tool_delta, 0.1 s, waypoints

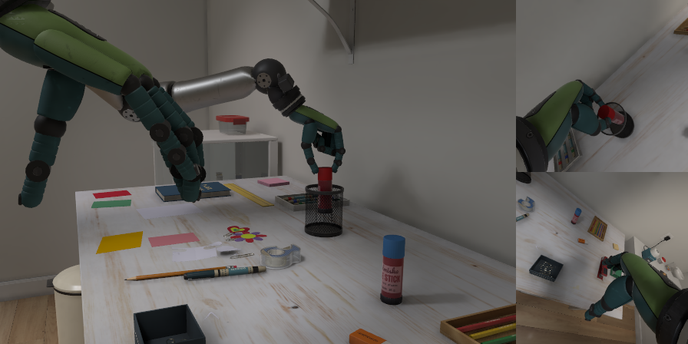R -115 77 360, 1 100 0, 97 -1 24, 96, tips 15 -12 123, 21 106 124, 4 106 125, -13 107 122, -28 104 102. L 140 163 964, 6 99 -11, -99 5 -10, 13, tips 15 -27 124, 15 -67 125, 7 -45 63, -10 -43 56, -22 -41 51. Camera 306, 0 18 98, 100 0 0

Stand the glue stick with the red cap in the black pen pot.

R501500500500499501500 L499502538501498501487t501488497i502511497m500500500r500501500l501501501
